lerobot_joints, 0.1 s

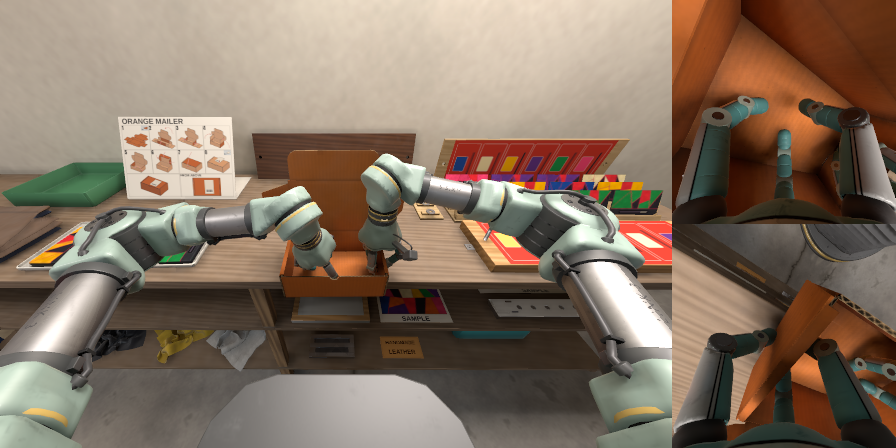R joints 91 26 -85 99 -130 120 122, 490 -101 28, -1 -3 -100, -1 100 -3, 2, tips 0 -17 143, 4 2 144, -5 3 144. L joints 85 25 -82 115 -146 106 30, 502 31 24, 36 -17 -92, 83 -39 40, 42, tips 0 28 147, 26 -14 147, -26 -14 147. Torso joints 254. Base. Head 0 37. Camera 110 0 453, 79 0 -61, 0 -100 0
{"right_j1.pos": 91.0, "right_j2.pos": 26.0, "right_j3.pos": -84.6, "right_j4.pos": 99.4, "right_j5.pos": -129.5, "right_j6.pos": 120.2, "right_j7.pos": 122.1, "right_grip.pos": 2, "right_thumb_x.pos": 0.0, "right_thumb_y.pos": -17.0, "right_thumb_z.pos": 143.5, "right_index_x.pos": 3.9, "right_index_y.pos": 2.3, "right_index_z.pos": 144.5, "right_middle_x.pos": -5.4, "right_middle_y.pos": 2.5, "right_middle_z.pos": 143.9, "left_j1.pos": 85.4, "left_j2.pos": 25.3, "left_j3.pos": -81.7, "left_j4.pos": 115.4, "left_j5.pos": -145.9, "left_j6.pos": 105.8, "left_j7.pos": 30.2, "left_grip.pos": 29, "left_thumb_x.pos": 0.0, "left_thumb_y.pos": 27.8, "left_thumb_z.pos": 146.5, "left_index_x.pos": 25.5, "left_index_y.pos": -14.3, "left_index_z.pos": 146.8, "left_middle_x.pos": -25.7, "left_middle_y.pos": -14.2, "left_middle_z.pos": 146.6, "t1.pos": 253.6, "forward.pos": 0.0, "left.pos": 0.0, "turn_left.pos": 0.0, "pan.pos": 0.0, "tilt.pos": 37.2}

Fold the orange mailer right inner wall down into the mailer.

{"right_j1.pos": 91.0, "right_j2.pos": 26.1, "right_j3.pos": -84.7, "right_j4.pos": 99.1, "right_j5.pos": -129.5, "right_j6.pos": 120.1, "right_j7.pos": 121.9, "right_grip.pos": 25, "right_thumb_x.pos": 0.0, "right_thumb_y.pos": 8.3, "right_thumb_z.pos": 126.9, "right_index_x.pos": -30.0, "right_index_y.pos": -17.1, "right_index_z.pos": 108.4, "right_middle_x.pos": 28.5, "right_middle_y.pos": -15.9, "right_middle_z.pos": 109.9, "left_j1.pos": 84.3, "left_j2.pos": 25.3, "left_j3.pos": -82.3, "left_j4.pos": 115.3, "left_j5.pos": -146.4, "left_j6.pos": 105.1, "left_j7.pos": 30.2, "left_grip.pos": 44, "left_thumb_x.pos": 0.0, "left_thumb_y.pos": 28.5, "left_thumb_z.pos": 147.3, "left_index_x.pos": 37.3, "left_index_y.pos": -22.9, "left_index_z.pos": 149.4, "left_middle_x.pos": -35.7, "left_middle_y.pos": -28.2, "left_middle_z.pos": 149.6, "t1.pos": 253.2, "forward.pos": 0.1, "left.pos": 0.3, "turn_left.pos": 0.0, "pan.pos": -0.1, "tilt.pos": 37.2}
